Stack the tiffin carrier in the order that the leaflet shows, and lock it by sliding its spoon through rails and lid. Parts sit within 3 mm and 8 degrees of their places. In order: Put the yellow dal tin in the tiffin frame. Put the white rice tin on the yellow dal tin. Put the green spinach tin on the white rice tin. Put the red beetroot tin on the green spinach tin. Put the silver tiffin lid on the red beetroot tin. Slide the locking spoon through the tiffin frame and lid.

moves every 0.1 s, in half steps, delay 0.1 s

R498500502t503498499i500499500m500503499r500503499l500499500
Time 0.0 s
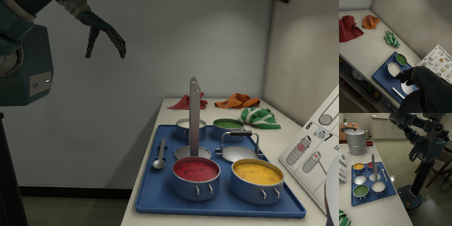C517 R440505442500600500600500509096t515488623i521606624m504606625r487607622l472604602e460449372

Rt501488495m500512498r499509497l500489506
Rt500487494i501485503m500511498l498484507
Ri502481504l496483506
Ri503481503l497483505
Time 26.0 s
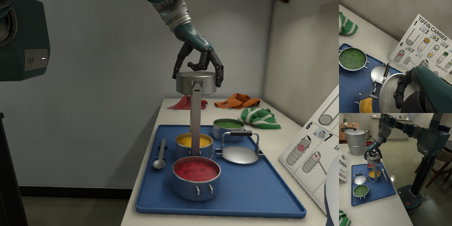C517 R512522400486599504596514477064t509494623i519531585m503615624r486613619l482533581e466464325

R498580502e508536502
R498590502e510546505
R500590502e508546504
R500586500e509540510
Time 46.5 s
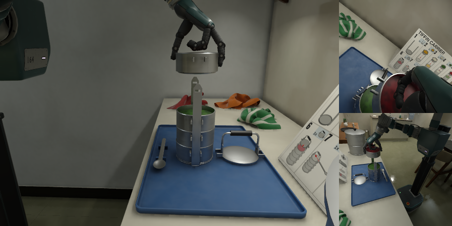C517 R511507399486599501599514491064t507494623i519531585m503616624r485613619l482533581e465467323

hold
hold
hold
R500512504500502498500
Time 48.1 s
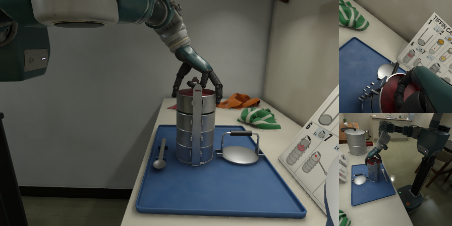C517 R511534400486599502599514490064t507494623i519531585m503616624r485613619l482533581e466479322

hold
hold
Rt511489499m500503500r500502499
Rt511485497m500504499r500504499
Rt511485495m500506498r499505498
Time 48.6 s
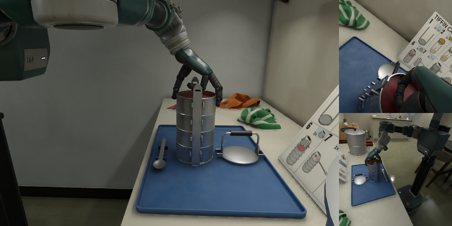C517 R511534400486599503599514490067t508491623i519531585m503616624r485613619l482533581e466480322

R498502502t507483492m500503499r500503499
Rt500490495m501499500r501499501
Rt497497498
Rt496501501r501498501
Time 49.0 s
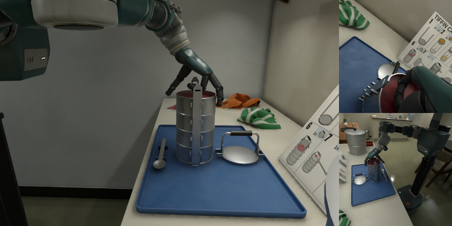C517 R511535400487599502599514490088t520472617i519531585m503620623r485617617l482533581e466480322

hold
Rt499500500
Rr501500500
hold
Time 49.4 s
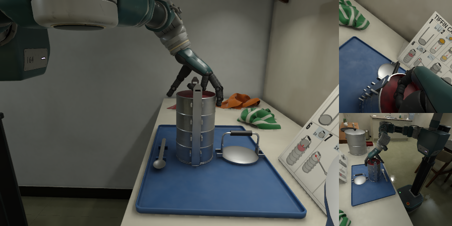C517 R512535400487599502599514490084t517476618i519531585m504619623r486615618l482533581e466480322

hold
R498476502
R500452502r500500501
R500418502
R498402502
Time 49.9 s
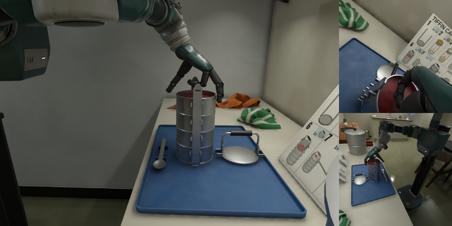C517 R512531400487599502599513490085t516475618i519531585m504619623r487616619l482533581e466478322

R496406502e498456506
R496430502r500500499e498464506
R498464502e498480502
R498486502
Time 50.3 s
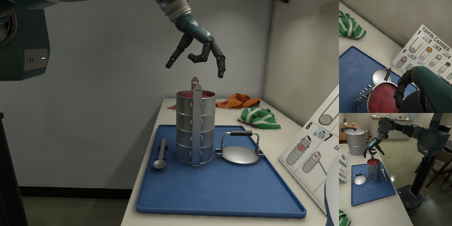C517 R512514400487599502599513489085t516475618i519531585m504619623r487615619l482533581e466470323

hold
hold
R500498502500494500500t499518507i501526533m500482503r501486503l493529526
R506498502500488500500t499524507i502546540m500477502r501480503l490546529
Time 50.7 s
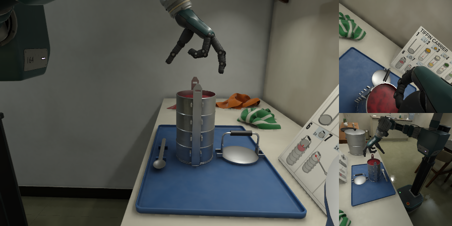C517 R512512400487599502599513490084t516475618i520531587m504618623r487615618l482534582e466469323

R512500499502478498500t499521505m500481501r501483502l492541519
R516500499502472498500t500512501i500523508m500489500r500486501
R520500497502466496500t500510500m500489500r500487500
R522498499502462496500t500511500m500488500r500488500
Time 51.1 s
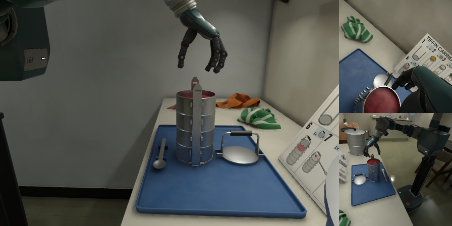C517 R515512400487599501599513506069t515500625i521576625m504593625r487591622l472578609e465470321

R522498499502460496500t500512500m500488500r500488500
R522498499502460496500t500511500m500490500r500495500
R522498499504462496500t500505500i500497500m500499500r500496500
R522498499504462496500t499500500i501500500m500499500r500498500e493508488
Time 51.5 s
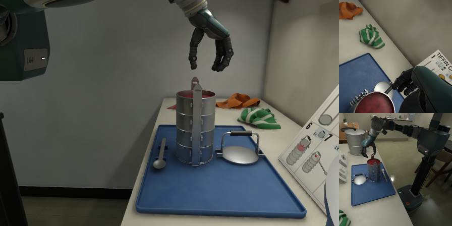C517 R520512399489599499594511533048t515514625i521576625m504579625r488579622l472579609e464473319

R522498499502462496500t500501500i500499500m500499500
R522498499502460496500t500513498i500495499m500495499
R522500499502460498500t500502500i500501500m500498500
R522500499504460498500t500499500m500499500
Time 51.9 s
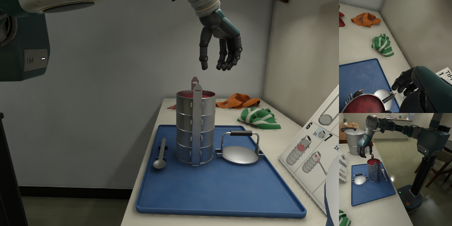C517 R525512398491600498582508557039t515521624i521573625m504577625r488577622l472579609e463475318

R520498499504462496500
R520498499502462496500
R520498499502460496500
R522498499502460496500
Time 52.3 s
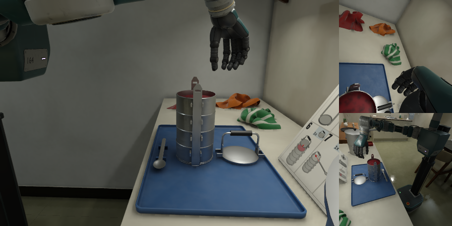C517 R530512398494600498564506577044t515517624i521576625m504577625r488577622l472579609e465478319

R522500497502460496500
R522500499502460496500
R520500499502460496500
R520500499502462496500
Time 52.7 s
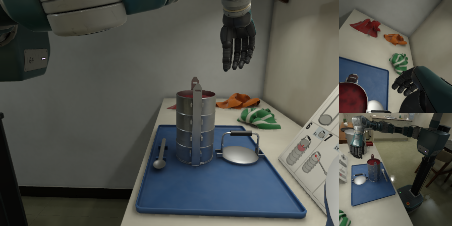C517 R536512397497600498537503593045t515517624i521576625m504577625r488577622l472579609e468481326

R520506499502462496500e518500539
R522518499502462496500e518502543
R520544499502462496500
R520572499502464498500
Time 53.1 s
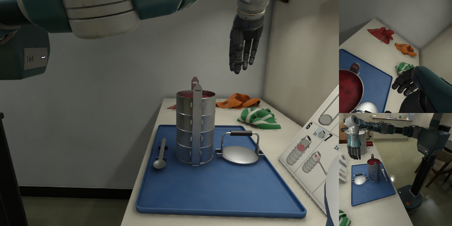C517 R540514396499600499515501599045t515517624i521576625m504577625r488577622l472579609e471481331

R514594499502472498500
R510608499500482498500
R504610500
R500600502e499544516
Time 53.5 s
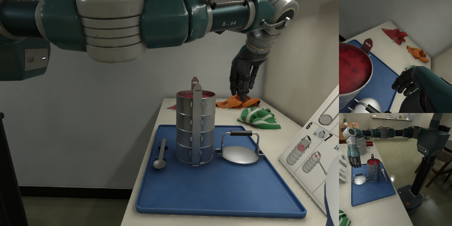C517 R543534396500600500497500600045t515517624i521576625m504577625r488577622l472579609e473489339

R496576502500500498500e498532508
R496552502e500520508
R496526500
hold
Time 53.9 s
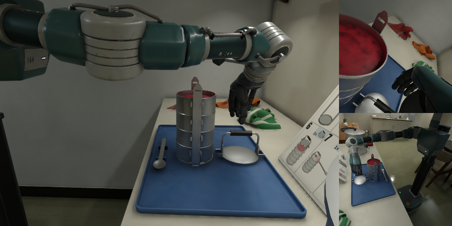C517 R543548396500600500496500600045t515517624i521576625m504577625r488577622l472579609e472496341

hold
hold
R502504494500498500500t500503500i500497500m500498500r500497500l500496500
R503512488t500505500i500495500m500495500r500495500l500494500
R503530490i500495500r500495500l500494500
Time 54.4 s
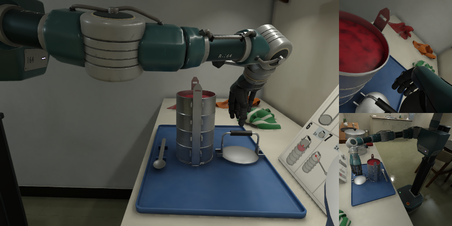C517 R543549395500600500496500600044t515518624i521576625m504576625r488576622l472578609e472497341

R500542496t500504500i500495500m500495500r500495500l500496500
R498544500t500504500m500496500
R496532502498500500500t500506499i500497500m500499500
R496518502t500501500i500499500m500499500
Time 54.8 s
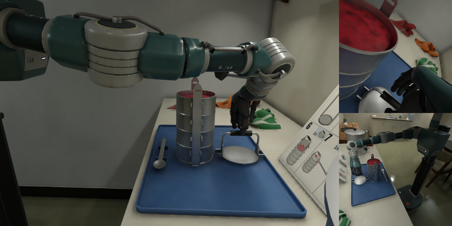C517 R544557394500600500496500600030t515524624i521569625m504569625r488570622l472572609e472501344

Rt500505499i500497499m500498500
Rt500499500i500501500m500499500
Ri500501500
hold
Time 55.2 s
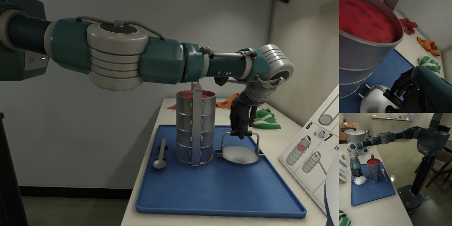C517 R544559394500600499495501600025t515527624i521567625m504568625r488569622l472571609e472501344

Rt500503500i500496500m500495500r500495500l500495500
hold
Ri500496500m500495500r500495500l500495500
Rt500502500i500501500m500495500r500495500l500495500
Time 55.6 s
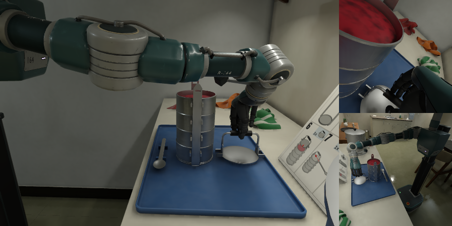C517 R544559394500600499495501600022t515528624i521566625m504565625r488566622l472568609e472501344

Rt500502500m500495500r500495500l500495500
Rt500503500m500498500r500495500l501495500
Rm500501500r500495500l501495500
Rt499503501m500502500r500495500l500495500
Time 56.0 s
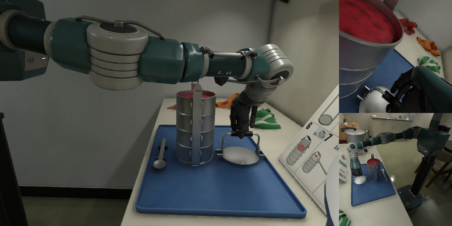C517 R544559394500600499495501600018t516530624i521566625m504560625r488560622l472562609e472501344

Rt499503501r500495500l500495500
Rt499500500m500499500r500501499l500501500
Rt501510497i500495499m500496499l500504500
Rt502520492i499489497m500494498
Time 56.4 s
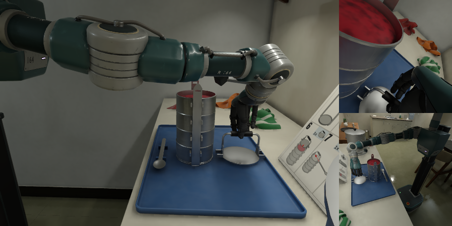C517 R544558394500600499495501600018t515532625i521566625m504562625r487557622l472557609e472501344

Rt503526489i499487496m500492497r501497499
Rt502522490m500491496r501496498
Rt502522491i500487496m501490496l500498500
Rt501522491m501490496r500497499
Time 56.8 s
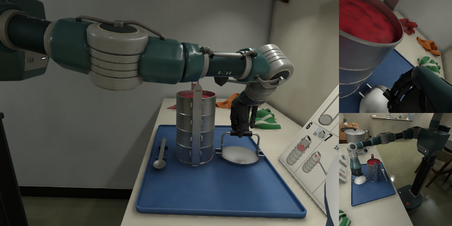C517 R544559394500600499495500600010t516537623i520563625m503561625r488558621l472561609e472501344

Rr500499500
Rr500499500
hold
R496496502
R496484502
R498466502500502500500
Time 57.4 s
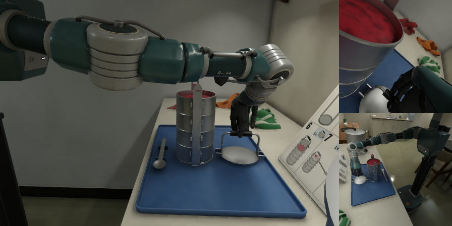C517 R544559394500600500495500600010t516536623i521563625m504560625r488557621l472559609e472501344

R504438502500508500500
R510418501500516500500
R508400502500526500500
R502394500500536500500e496450456
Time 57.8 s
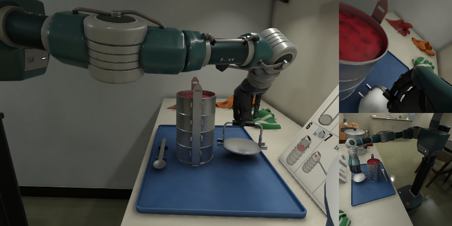C517 R546548394500600499501501600010t516536623i521563625m504560625r488557621l472559609e473497342

R498392500500540500500t499522491r500498499
R496394500502540500500
R498396502502540500500
R498396502500540500500
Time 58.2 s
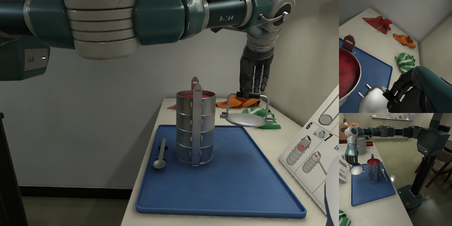C517 R546528394500600500526500596010t516536623i521562625m504560625r488557621l472559609e471487333

R496398502500540502500
R492402504500540502500e491444486
R484414505500542500500
R476428505500542500500
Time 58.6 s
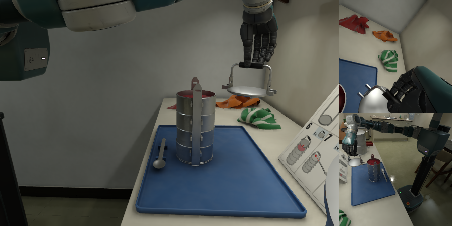C517 R546508394499600500552500585010t516536623i521562625m504560625r488557621l472559609e469477328

R464448506500540500500
R456462506500540502500
R444480509500540502500
R439490511500542502500
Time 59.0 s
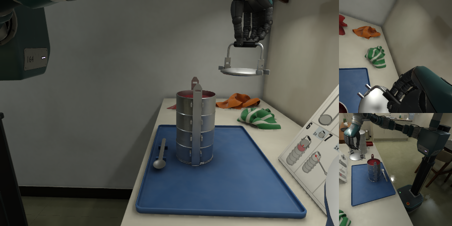C517 R541496394500600500574500567010t516536623i521562625m504560625r488557621l472559609e466470323

R435498512500542500500m501490496r500499500
R435498512500540500500
R433500512498540502500e487478489
R435498512498540502500
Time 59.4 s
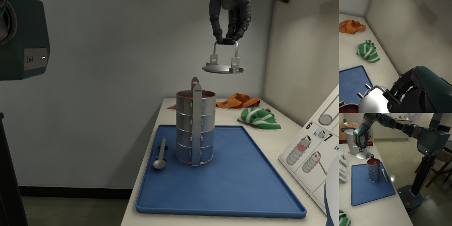C517 R528495396500600500590500544010t516536623i521562625m505560626r488557621l472559609e462467317

R437498511500540502500
R441500511500536502500
R452500509500528502500
R466498508500518500500t499522491m500489495r500498499
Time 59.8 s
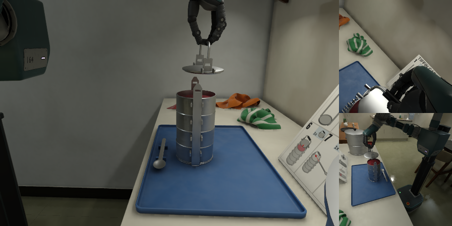C517 R516495398500600500598500518010t516536623i521562625m505560626r488558621l472559609e461462317

R482498503500510500500
hold
R498500502
hold
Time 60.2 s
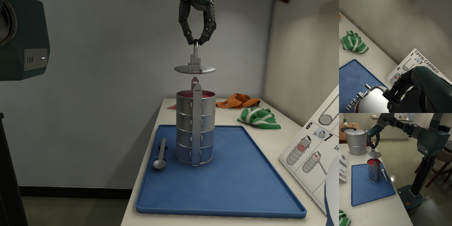C517 R512495398500600501600500509010t516536623i521562625m504560625r487557621l472559609e461461318

hold
hold
R500508500496500498500
R502520500494500496500
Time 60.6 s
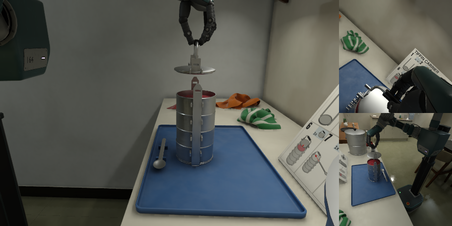C517 R512495398500600501600500509010t516536623i521562625m504560625r487557621l472559609e461461318

R502534500494500496500
R500542500496500496500
R498546500e500514494
R498544500
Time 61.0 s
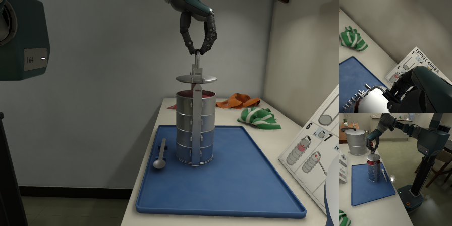C517 R513503398502600497600498509010t516536623i521562625m504560625r487557621l472559609e462464318

R498536502
R498530502
R498522504
R498518502
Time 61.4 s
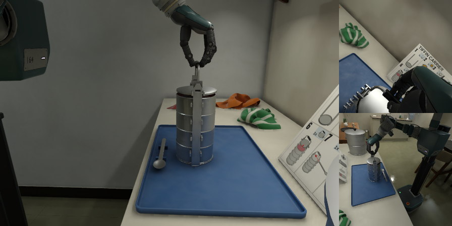C517 R513510397502600497600498509010t516536623i521562625m504560625r487557621l472559609e462466317

R498512502t498522491m500488494r500499500
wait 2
Rt499511496i500494498m501494497
R498500502t501500500i501500500m501500500r500500499
Rt500499500i500501500m500501500r500501500l500501500
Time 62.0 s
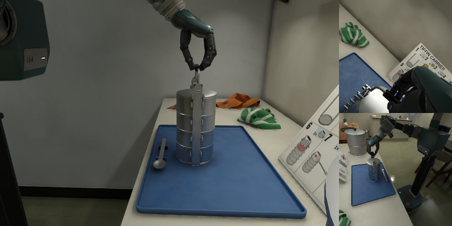C517 R513512398503600497600498509012t516534624i521562625m504560625r487557621l472559609e462468317

R496498502t500499500i500502500m500502500r500502500l500502500
Rt500499500i500502500m500502500r500503500l500503500
R496494502t500498500i500503500m500503500r500503500l500504500
R496488502t499490500i500509500m500509500r500511501l501510500
R498480502r500511501l500510500
R498470502i500504501l500509500
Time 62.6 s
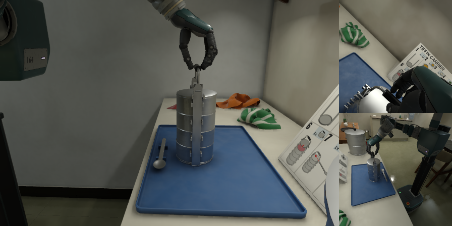C517 R513511398502600497600498509022t515530624i521568625m504565625r487563621l472565609e462467317

R496464502i500499501
R496468502r500501500
R496476502
R498488502t500499501
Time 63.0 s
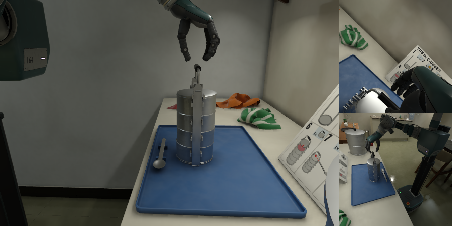C517 R513505398503600497600498509033t515523624i521571626m504571625r487571622l472573609e462465318

hold
hold
hold
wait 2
Rt507508500i500496500m500493500r500493500l500492500
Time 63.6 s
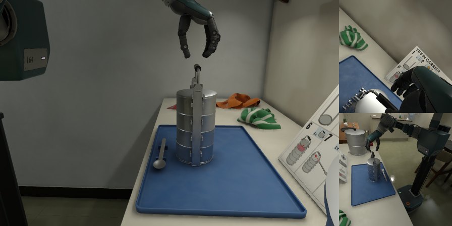C517 R513503398502600497600498509034t514522625i521571626m504571625r487571622l472574609e462464318

Rt507513500m500490497r500489497l500489499
Rt505512500m500489496r500489497l500490499
Rm501489495r500489496l501490498
Rm501490495r501490495l502491497
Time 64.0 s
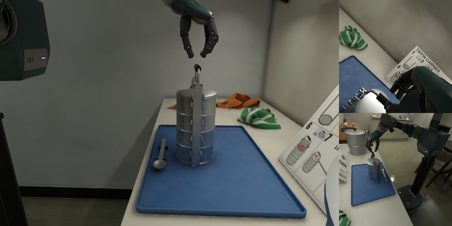C517 R513503398502600497600498509014t521534625i521567626m504560622r487560619l472562608e462464318

Rm501490494r501490495l503491497
Rm500490494r502490494l504492496
Rm500491493r501491494l504492496
Rm500491493r501491494l503492496
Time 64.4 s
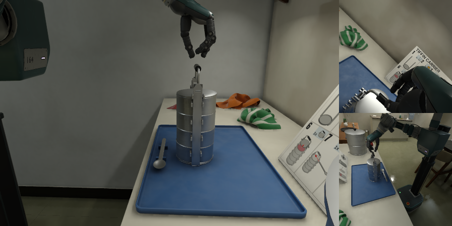C517 R513503398502600497600498509006t521536625i521567626m505546615r489546612l476550604e462464318

Rm500492493r501492493l503492495
Rm500492492r501494494l503493495
Rm500494493r501496495l503493494
Rm501497495l503493494
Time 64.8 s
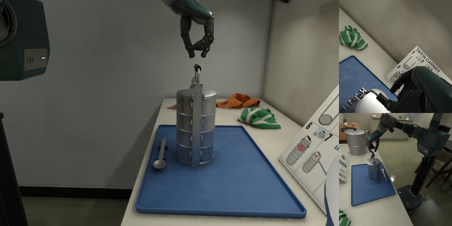C517 R513503398502600497600498509000t521536625i521567626m505536605r490537604l479541598e462464318

R494500492502500500500m501499496l503495495
R485502479506502500500m500499496l502497496
R473506451512506499500m500499496l501499497
R460510424520510501500m500500496l501499497e433522414
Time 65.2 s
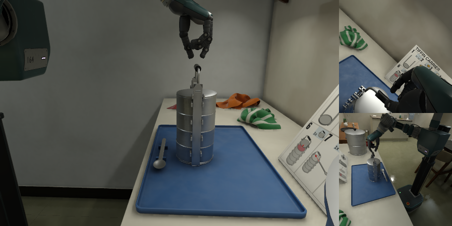C517 R511504395502600499600498508000t521536625i521567626m506533599r491535602l482534591e460465315

R447520407526514501500m500500497l501499497
R439532401528514500500m500500497l501499497
R437554417526512501500m500500497l500500497
R443580441524510501500m500500497l500500497
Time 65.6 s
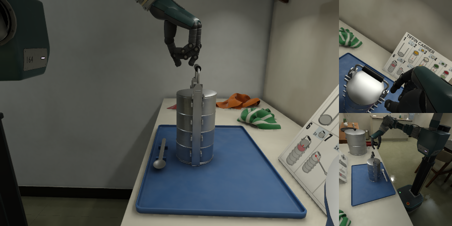C517 R501509377503599517600497499000t521536625i521567626m506533594r491535602l483533587e444472296

R448600471518506501500m500500498l500500497
R456612494514504501500l500499497
R461614512510502499500m500500499l500500497
R465616520508500500500l500500497
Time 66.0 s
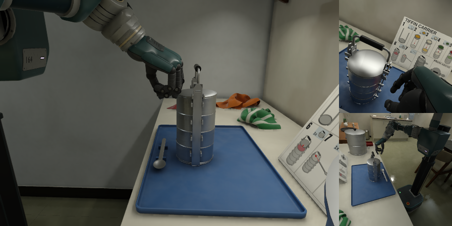C517 R490531373504595530600498494000t521536625i521567626m506533592r491535602l483532583e426483285

R467614524506500498500l500500497e502528502
R471610526504500498500l500500497e512530505
R474602531l500500497
R480596535502500500500l500500497
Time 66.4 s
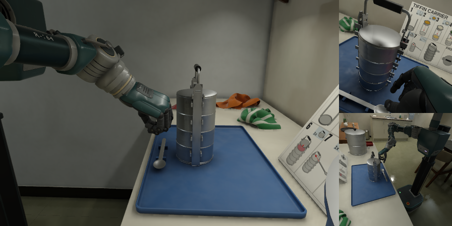C517 R485551377504594533600497495000t521536625i521567626m506533591r491535602l482533579e428488286

R486582535
R489562527
R493536518
R494516508
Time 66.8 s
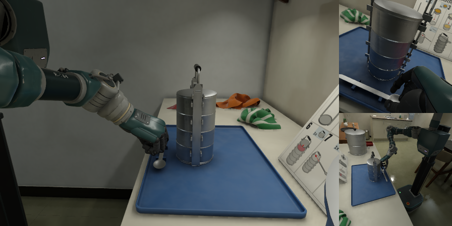C517 R482566383504594534600498495000t521536625i521567626m506533591r491535602l482533577e435498291

hold
hold
hold
R506506504
R514512507
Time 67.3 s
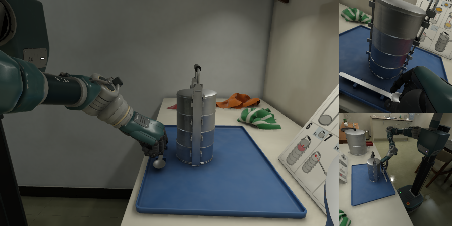C517 R482567383504594534600498495000t521536625i521567626m506533591r491535602l482533577e435498291

R517522509
R513524509
R506524504498500500500
R502518502
